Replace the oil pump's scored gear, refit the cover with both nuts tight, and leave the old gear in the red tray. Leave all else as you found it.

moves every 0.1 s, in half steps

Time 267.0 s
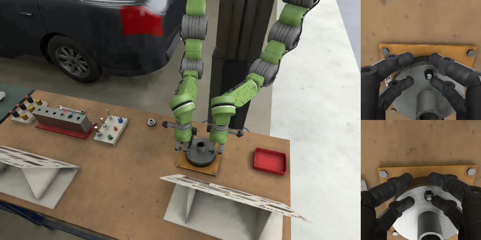C549 R494705389501600501530499595019t518483646i518517647m482524648r482483647e507657463 L531704384499600499470499405019t518518647i518483647m482483647r482521647e580652443

R482498540 L520502464
R509500548m500493498 L490502454r500496499
R530500526m500498499 L466498475r500499500
R536500494 L464498508
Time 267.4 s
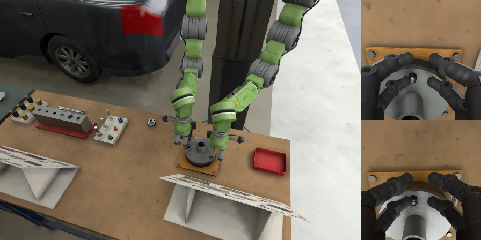C549 R496704395500600499530501595019t518483646i518517647m482517646r482480647e508660470 L528704378500600501470501405019t518518647i518483647m482479647r482517647e578648437

R523502467 L486502540m500504499
R493504457 L515502548m500503499
R470498474 L537498526m500501500
R466498506 L537498500
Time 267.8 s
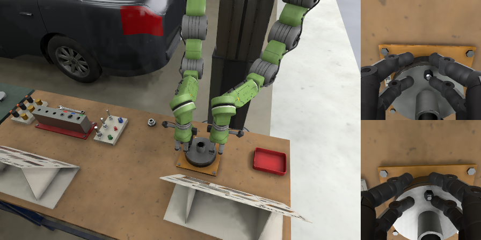C549 R494704389501600501530499595019t518483646i518517647m482523647r482483647e507657463 L531704384499600499470499404019t518518647i518483647m482483647r482520647e580651443

R479498524m500496500 L519502483
R504502524m500494500 L496504480r500496499
R514500514m500498500 L482498488
R514498503 L487498499r500499500
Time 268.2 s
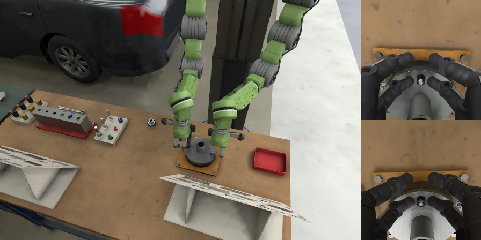C549 R494705392500600500530500595019t518483646i518517647m482517647r482483647e507659467 L530705381500600500470500405019t518518647i518483647m482483647r482517647e580650440

L493498505
Lr500501500
R503498503
L503498501
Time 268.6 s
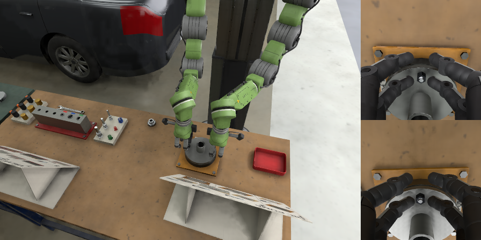C549 R495705392500600500530500595019t518483646i518517647m482517647r482483647e508659467 L529704382500600500470500405019t518518647i518483647m482483647r482518647e579650440

hold
hold
R501500502 L500502500
R503502503 L500504500
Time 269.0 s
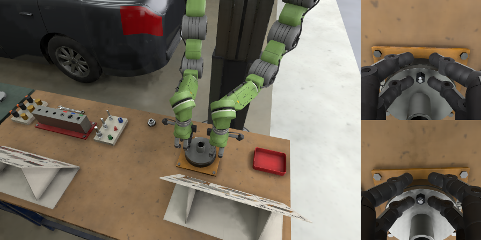C549 R495705392500600500530500595019t518483646i518517647m482517647r482483647e508659467 L529705381500600500470500404019t518518647i518483647m482483647r482518647e579650440

hold
hold
L501498502
R508498499 L493500505
R517500493 L487502510
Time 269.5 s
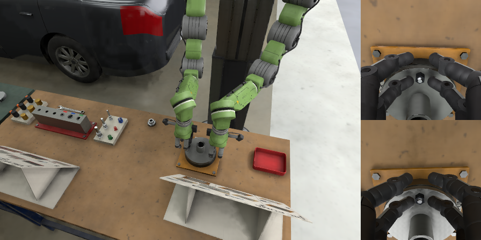C549 R496705392500600500530500595019t518483646i518517647m482517647r482483647e508659467 L529705381500600500470500404019t518518647i518483647m482483647r482518647e579650440

R511500485 L492500518
R497498482 L505498524
R477496490 L525498514
R464496508 L538498497
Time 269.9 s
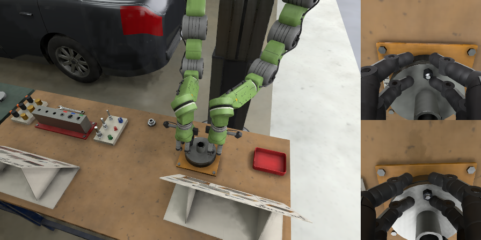C549 R496705389501600501530499595019t518483646i518517647m482521648r482483647e508657464 L529705384500600500470500404019t518518647i518483647m482483647r482522647e580651442

R477498533 L527502472r500495499
R505498548m500493498 L497502456r500493499
R529500534m500498499 L470498469r500496499
R538500502 L463498500r500499500
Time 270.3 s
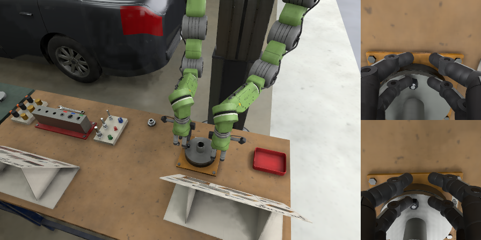C549 R494705396499600499530501595019t518483646i518517647m482517646r482478648e508660470 L530706378501600501470501405019t518518647i518483647m482478648r482517647e578648437

R526502470m500501500 L477498533m500505498r500501500
R501500454r500509498 L505498550m500509497
R473496472 L532500535m500504499
R465496504r500501499 L540496503m500501500
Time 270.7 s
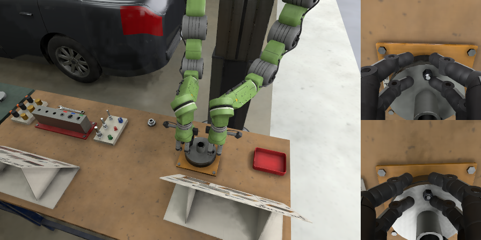C549 R495705389501600501530499595019t518483646i518517647m482522647r482483647e507657464 L529705384500600500470500405019t518518647i518483647m482483646r482522648e580651443

R477498533m500495499r500499500 L525500470r500495499
R505498550m500493499r500499500 L496502454m500499500r500492498
R531500533 L470498469r500496499
R539500501m500499500 L464498502r500499500
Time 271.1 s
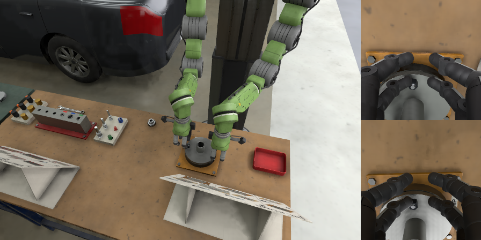C549 R494705396499600499530501595019t518483646i518517647m482517646r482478647e508660470 L530706378501600501470501405019t518518647i518483647m482477648r482517646e578648437

R526502470r500505499 L477496533m500506499
R499502455r500509498e499486472 L505496550m500509498r500501500e516528534
R473496470r500504499e486482467 L533500534m500504499
R464496502r500501500 L540500503m500501500
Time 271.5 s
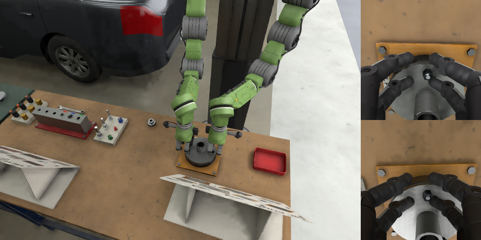C549 R495705389501600501530499595019t518483646i518517647m482521648r482483646e507658464 L529705384499600500470499405019t518518647i518483647m482483646r482522647e580652443

R477496533 L526502470m500499500
R505498550m500493498 L499504455r500493499
R531500533 L470498469r500497499
R539500501m500499500 L464498502r500499500
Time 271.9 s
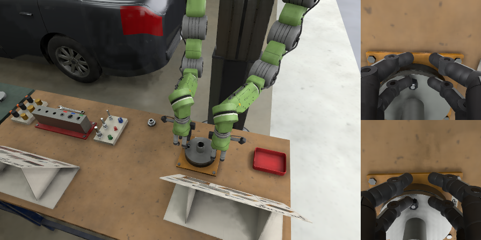C549 R494705395499600499530501595019t518483646i518517647m482517646r482478648e508660470 L530706378501600501470501405019t518518647i518483647m482477647r482517646e578649437

R527502472 L478496535m500506499
R499502455m500501500r500509498 L505496550m500509498
R473496470 L532500535m500504499
R464496502r500501500 L540498503m500501500
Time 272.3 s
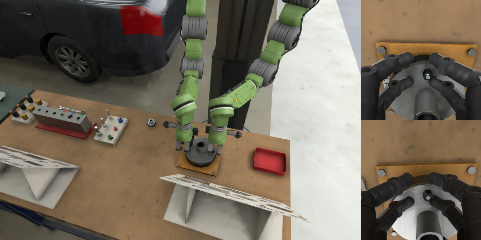C549 R495705389501600501530499595019t518483646i518517647m482522647r482483647e507657464 L529705384500600500470499405019t518518647i518483647m482483646r482522648e580651443

R477496533m500495499 L526502470
R505498550m500492499r500499500 L499502455m500499500r500492498
R532500535m500497500 L470498469r500496499
R539500501 L464498502r500499500
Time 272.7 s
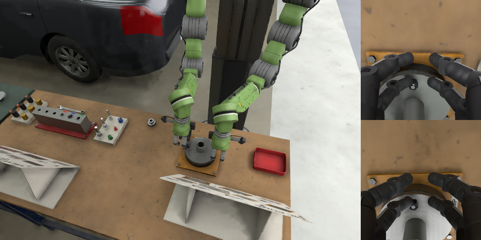C549 R494705396499600500530501595019t518483646i518517647m482517647r482477648e508660470 L530706378501600501470501405019t518518647i518483647m482477647r482517646e578649437

R526500470 L477496533m500506499
R499500455m500501500r500510498 L505496550m500509498r500501500
R474498469r500505499 L533498534m500504499
R464498502r500501500 L540498503m500501500
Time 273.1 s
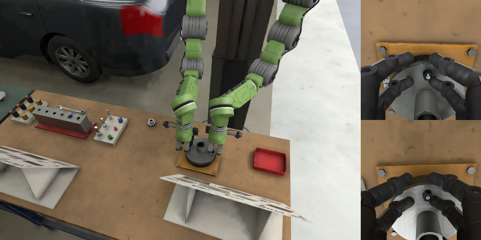C549 R496705389501600501530499595019t518483646i518517647m482522648r482483647e507657464 L529705384500600500470499405019t518518647i518483647m482483646r482522648e580651443

R477496533m500495499 L525502470r500495499
R505496550m500492498 L496502454r500492498
R532500535m500497499 L470498469r500496499
R538500502 L464498502r500499500
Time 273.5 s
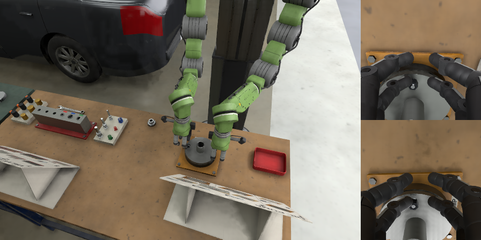C549 R494705396499600499530501595019t518483646i518517647m482517646r482477648e508660470 L530705378501600501470501405019t518518647i518483647m482477648r482517646e578648437

R526502470 L477496533
R499500455m500501500r500510497 L505496550m500509498
R474496469r500505499 L533500534m500503499
R465496504r500501500 L542500502
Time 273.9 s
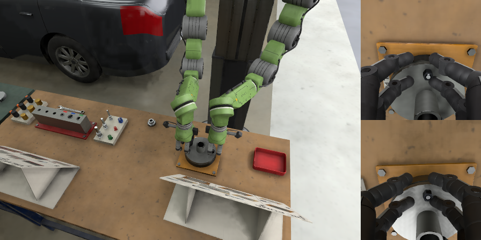C549 R496705389501600501530499595019t518483646i518517647m482522647r482483646e507657463 L529705384500600500470499405019t518518647i518483647m482483647r482522648e580651443

R476498536m500495499 L526502470m500499500
R505498550m500492498 L497502456r500492498
R531500533m500497499 L468496470r500497499
R539500501m500499500 L463498500
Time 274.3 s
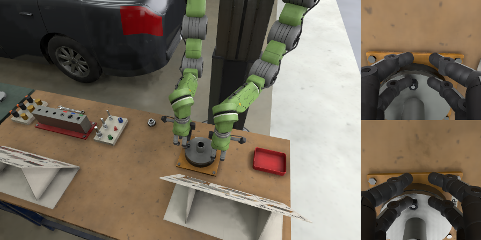C549 R494705396499600499530501595019t518483646i518517647m482517646r482478648e508660470 L530705378501600501470501405019t518518647i518483647m482478648r482517646e578648438

R526502470 L477496533m500505499r500501500
R499500455r500509497e499486472 L507496549m500509498e516528534
R473496470e486482467 L533500534m500504499
R464496502r500501500 L540500503m500501500
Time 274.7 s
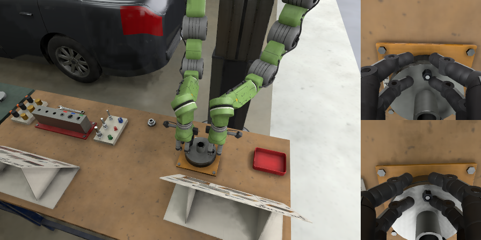C549 R495705389501600501530499595019t518483646i518517647m482521648r482483646e507658464 L529705384499600500470499405019t518518647i518483647m482483646r482522647e580652443

R477496533 L525502470r500495499
R505498550m500493498 L497502456r500492498
R531500533 L471496471r500496499
R539500501m500499500 L464498502r500499500
